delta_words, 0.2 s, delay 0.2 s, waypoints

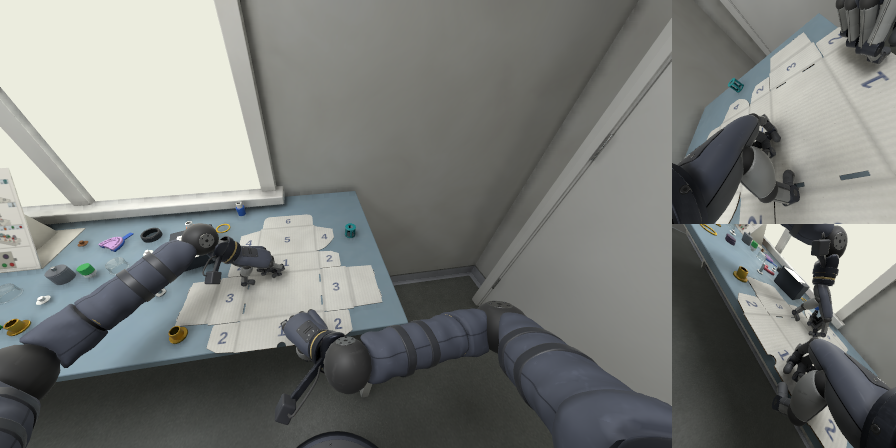R -90 552 219, -14 98 16, -66 -21 72, 6, tips 18 32 106, 18 62 108, 6 43 74, -10 40 66, -22 39 60. L -211 552 395, -2 100 1, -93 -2 -37, 29, tips 16 -16 107, 16 -77 107, 6 -44 75, -10 -40 66, -22 -39 60. Base. Camera 551, 0 64 76, 100 0 0

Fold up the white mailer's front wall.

R left 2 away 17 tipaway 0 open 1t500500500i500500500m500501500r500501500l500501500 L left 1 down 20 near 1 tipnear 2 open 2t500499500i499496505m500500500r501500500l500500500 B500500500
